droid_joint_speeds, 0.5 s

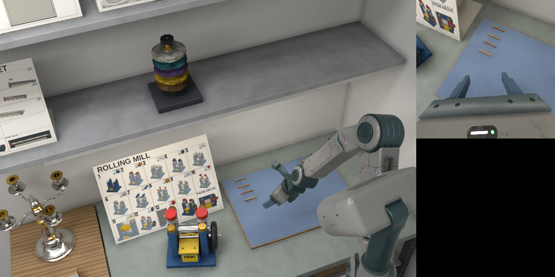R joints 32 36 36 129 9 -5 -47, 545 53 89, 45 28 -85, 53 -85 0, 73. Torso joints 580. Base. Camera -442 553 1417, 71 -20 -68, -33 -94 -6

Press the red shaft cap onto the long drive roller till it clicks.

[-0.78, 0.07, -1.24, -0.63, 0.35, 0.64, 0.63, 0.58, 0.000, 0.000, 0.000, 0.000]
